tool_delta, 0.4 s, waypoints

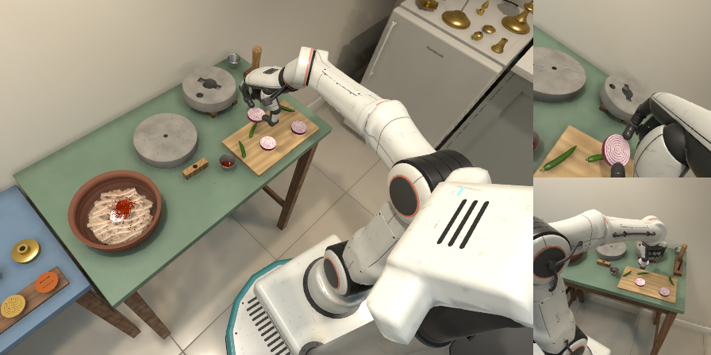R 60 780 719, 1 100 0, -64 1 77, 27, tips 23 32 156, 24 96 156, 9 64 89, -15 61 80, -31 59 73. Base. Camera 886, 9 84 53, 99 -11 0

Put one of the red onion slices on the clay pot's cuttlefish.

R648494488500500495485t500508498i501493498m500500500r500500500l501500500 B500500500
